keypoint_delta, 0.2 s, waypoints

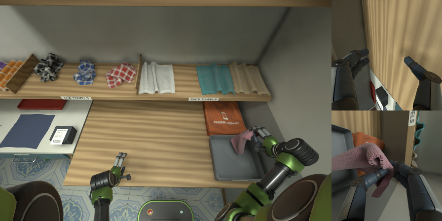R 443 689 360, -19 44 88, -9 -90 43, 0, tips 0 -5 141, 12 10 146, -12 9 146. L -242 876 265, 12 58 80, -9 81 -58, 78, tips 0 49 145, 12 -47 146, -12 -47 146. Base. Head 0 54. Camera 1013, 0 81 58, 100 0 0

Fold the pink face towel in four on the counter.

R471502505459493490456492488t500524485i500474485m500473484 L500500500500504498501496503t500500500i500500500m500499500 B500500500 E500500
